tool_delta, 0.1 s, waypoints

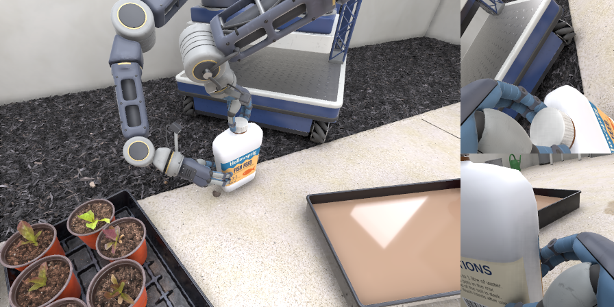R -23 466 487, 69 50 53, 61 0 -79, 42, tips 13 11 105, 20 66 105, 5 65 105, -8 35 47. L 20 326 517, 0 100 0, -55 0 -84, 37, tips 15 -14 105, 19 -64 105, 6 -63 105, -9 -36 47. Camera 545, 0 64 77, 100 0 0

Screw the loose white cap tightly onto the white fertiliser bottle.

R500501499500500500486t501522496i499489498m500490497r500501500 L499501501500501529486t497478495i500512498m500510497r500500500
